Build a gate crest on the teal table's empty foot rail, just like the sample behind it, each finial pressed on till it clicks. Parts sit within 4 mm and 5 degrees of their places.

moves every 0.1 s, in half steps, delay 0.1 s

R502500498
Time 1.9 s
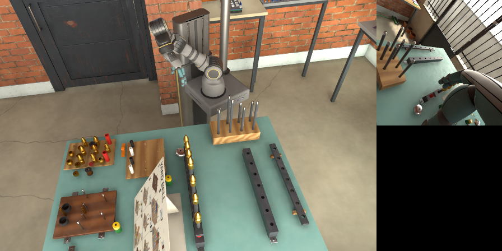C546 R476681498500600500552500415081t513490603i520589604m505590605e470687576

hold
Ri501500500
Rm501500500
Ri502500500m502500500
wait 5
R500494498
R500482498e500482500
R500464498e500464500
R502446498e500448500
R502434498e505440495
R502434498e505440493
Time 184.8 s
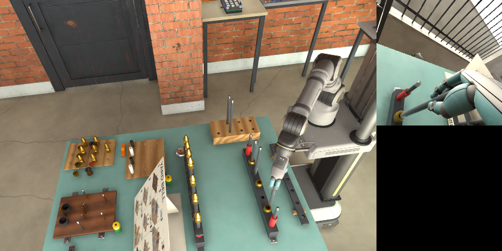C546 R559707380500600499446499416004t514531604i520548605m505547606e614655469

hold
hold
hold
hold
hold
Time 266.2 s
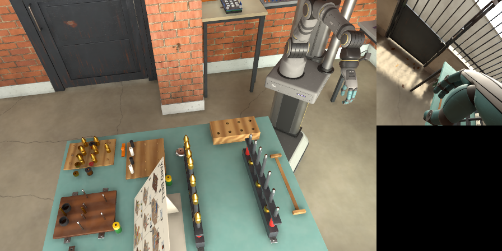C546 R637687464499600503493503400033t512516605i520562605m505562605e626646567

B528454532
B530449536
B533445538
B535442541
B537440543
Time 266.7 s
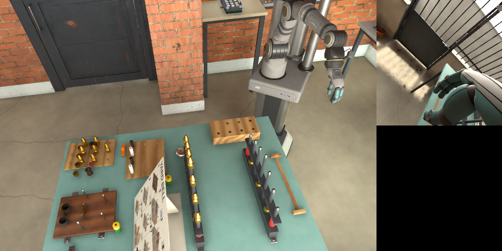C546 R624687466499600503505503400033t512516605i520562605m505562605e600646566

B538437545
B540435546
B541433547
B542432548
B542431549
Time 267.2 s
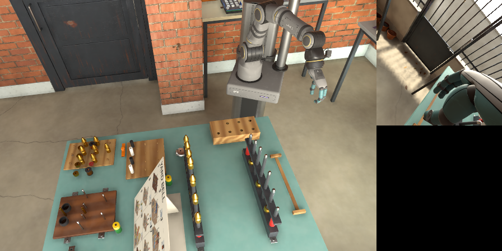C546 R608688467498600503521503402033t512516605i520562605m505562605e569646562

B543431549
B542431548
B542432547
B541434547
B540436546
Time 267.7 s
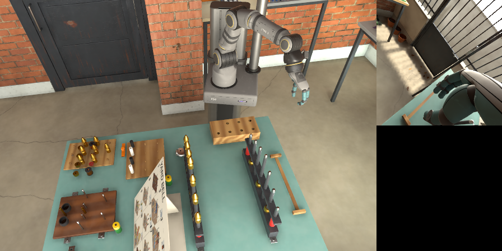C546 R591687464498600503537503407033t512516605i520562605m505562605e536646551

B537438544
B535441541
B534444539
B532448537
B529452534
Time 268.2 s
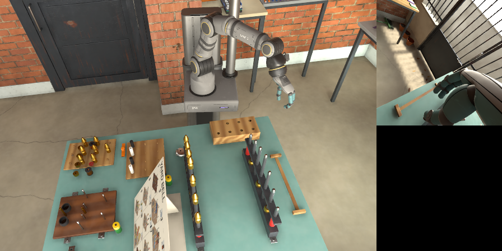C546 R577687460497600502549503413033t512516605i520562605m505562605e511646538

B526456531
B523461527
B520466524
B516472520
B513477516
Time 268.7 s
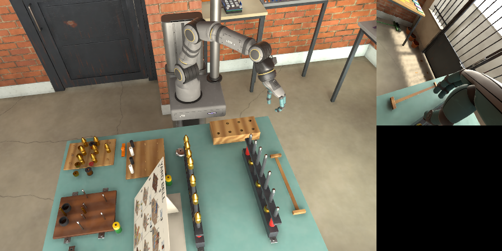C546 R568688456497600502557503418033t512516605i520562605m505562605e495646528

B510483511
B506489507
hold
hold
hold
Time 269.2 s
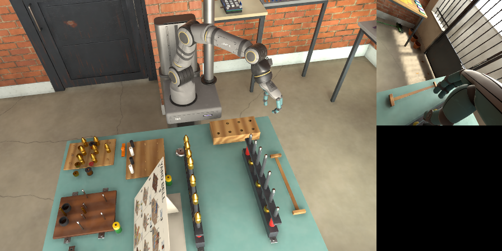C546 R566687455497600502559503419033t512516605i520562605m505562605e491646526

hold
hold
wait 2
R488498498
R476498499500502500500
R454496498500506500500
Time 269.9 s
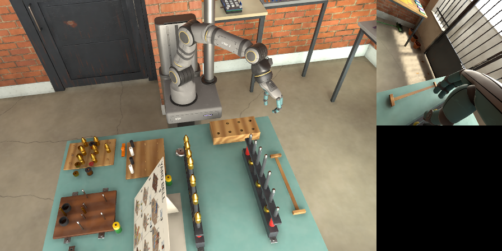C546 R565687455497600502559503419033t512516605i520562605m505562605e490646526

R432494497498510500500
R406492495498514502500
R383490496498516502500
R369490496498516502500
R359488495498518502500
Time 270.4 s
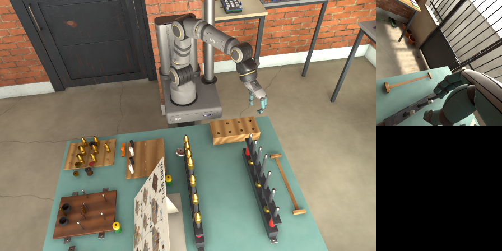C546 R546686454497600501551502414033t512516605i520562605m505562605e482643536

R357488494498518502500
R357488494498518502500
R359490495498518502500
R359492495497518504500
R359496495497520504500
